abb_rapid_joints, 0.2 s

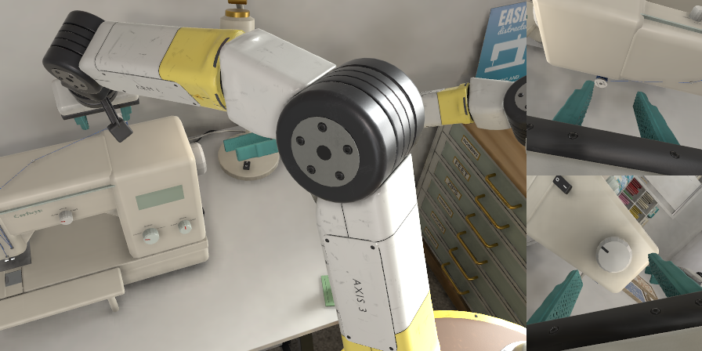R joints 25 72 50 85 48 49 -95, 671 168 235, -1 100 0, -82 -1 57, 92. L joints -20 23 -59 89 38 51 -51, 670 393 389, 53 0 -85, 0 100 0, 56. Camera -38 377 1002, 62 -23 -75, -34 -94 2
T_ROB_R: MoveAbsJ [24.9,72.0,49.8,84.9,47.6,49.5,-95.3], vmax, fine, tool0;
T_ROB_R: g_MoveTo 91.6;
T_ROB_L: MoveAbsJ [-20.1,22.9,-58.9,88.5,37.8,50.6,-50.6], vmax, fine, tool0;
T_ROB_L: g_MoveTo 55.9;

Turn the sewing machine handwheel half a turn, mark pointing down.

Stop;
